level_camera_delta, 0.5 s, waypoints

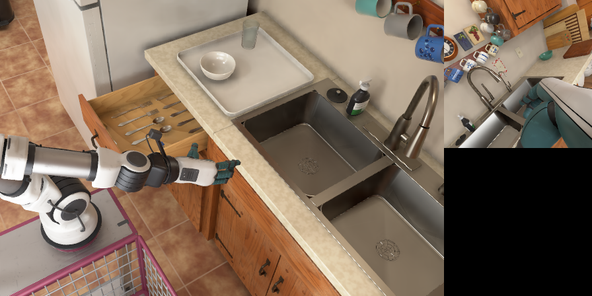R 49 894 728, 39 45 80, 90 1 -44, 91, tips 15 -12 123, 19 105 124, 4 83 122, -13 89 122. Camera 2121, 6 76 64, 100 -7 0

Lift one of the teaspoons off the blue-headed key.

R500500500500500500480i497500500m502460453r503450445
